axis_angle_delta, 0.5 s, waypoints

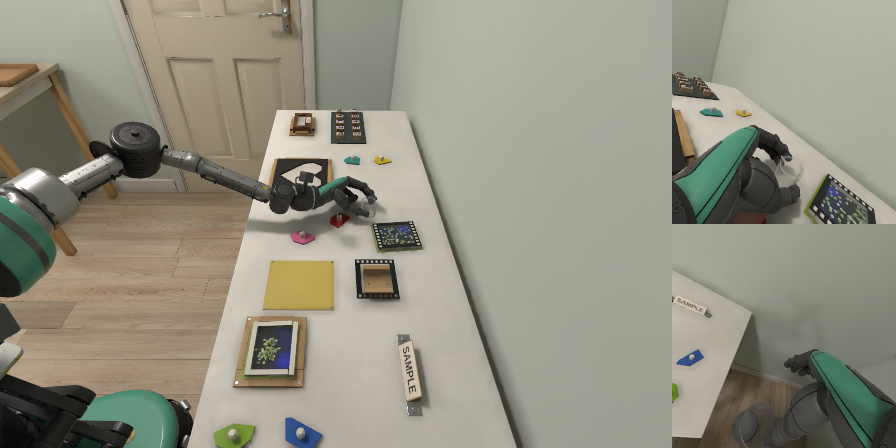R 572 -98 1044, 0 -1 -100, 99 -11 0, 96, tips 15 -12 123, 21 106 124, 4 106 125, -13 107 122, -28 104 102. L 678 629 831, 90 -7 -44, -18 -96 -21, 32, tips 15 -20 125, 24 -67 126, 6 -66 125, -10 -43 56, -22 -42 51. Base. Camera 730 -74 1410, -14 72 -68, 98 20 1

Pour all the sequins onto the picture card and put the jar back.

right thumb: 0.0 0.0 0.0
left position: 0.0 0.0 0.0; gripper: 3.8; thumb: 0.0 0.4 0.0; index: 0.0 -0.3 0.0; middle: 0.0 -0.2 0.0; ring: 0.0 0.1 0.0; little: 0.1 0.1 0.0
base: 0.0 0.0 0.0
